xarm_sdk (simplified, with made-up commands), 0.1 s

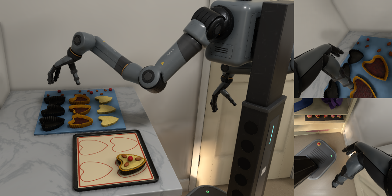R 152 -184 782, -54 4 -84, 83 20 -52, 96, tips 17 -13 122, 29 106 123, 6 107 125, -18 107 121. L 615 493 968, -1 -1 -100, -88 -48 1, 96, tips 17 13 122, 29 -106 123, 6 -107 125, -18 -107 121. Base. Camera -508 1226 1432, 60 -70 -38, -75 -66 4
right.set_servo_cartesian([151.7, -183.6, 782.0, -148.4, -8.2, 98.3])
right.set_gripper_position(850)
right.move_thumb(16.8, -12.7, 121.9)
right.move_index(29.1, 106.0, 123.5)
right.move_middle(5.6, 107.0, 124.6)
right.move_ring(-18.0, 106.8, 121.1)
left.set_servo_cartesian([615.2, 493.2, 968.1, 179.4, -0.1, -61.3])
left.set_gripper_position(850)
left.move_thumb(16.9, 12.7, 122.0)
left.move_index(29.1, -106.0, 123.5)
left.move_middle(5.6, -106.9, 124.6)
left.move_ring(-18.0, -107.0, 121.0)
base.move(0.0, 0.0, 0.0)

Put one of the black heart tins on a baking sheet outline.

right.set_servo_cartesian([151.3, -183.6, 782.0, -148.4, -8.2, 98.3])
left.set_servo_cartesian([614.6, 493.4, 968.4, 179.4, -0.1, -61.3])
base.move(51.9, 0.0, -0.1)
